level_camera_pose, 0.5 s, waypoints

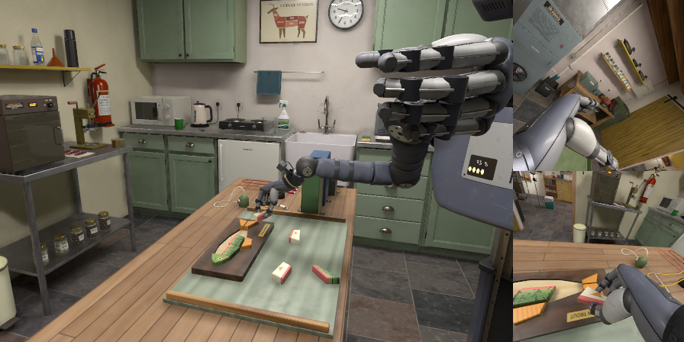R 27 449 1123, -31 91 -26, -69 -3 73, 9, tips 15 31 124, 15 65 125, 7 44 63, -10 42 56, -22 42 51. L 105 -12 312, -99 1 13, 13 -12 98, 96, tips 15 12 123, 21 -106 124, 4 -106 125, -13 -107 122, -28 -104 102. Base. Camera 1358, 0 26 97, 100 -1 0
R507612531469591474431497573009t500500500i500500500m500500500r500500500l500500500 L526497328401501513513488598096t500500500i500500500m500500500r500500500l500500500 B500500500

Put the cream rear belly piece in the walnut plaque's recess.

R486613523479591465411497546000t501511497i501491498
